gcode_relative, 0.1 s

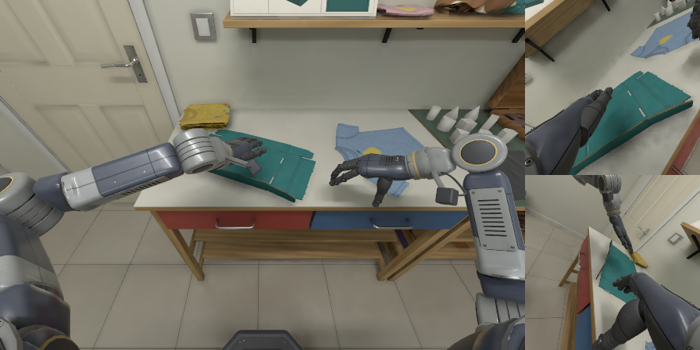R 454 -240 900, 10 18 -98, 47 86 20, 96, tips 15 -12 123, 21 106 124, 4 106 125, -13 107 122, -28 104 102. L 543 51 888, 17 -7 -98, -91 38 -19, 29, tips 55 -104 74, 26 -144 97, 4 -153 102, -18 -145 97, -40 -123 85. Base. Head 0 46. Camera 114 -1 1315, 70 0 -72, 0 -100 0

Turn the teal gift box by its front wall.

T1 G91 G1 X-10.6 Y-7.9 Z-1.6 A0.5 B-0.1 C0.6 S95.8
T2 G91 G1 X0.0 Y0.0 Z0.0 A0.0 B0.0 C0.0 S29.0
